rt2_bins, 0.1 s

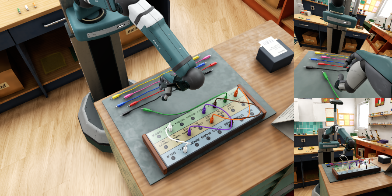R 548 133 125, -2 -45 -89, -96 25 -10, 13, tips 17 27 107, 17 68 108, 6 43 75. Base. Camera 1245 -135 1147, -56 16 -81, 38 92 -7

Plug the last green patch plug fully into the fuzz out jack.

0 128 128 113 128 130 130 219 128 128 128 128 128 128 128 128 128 128 128 128
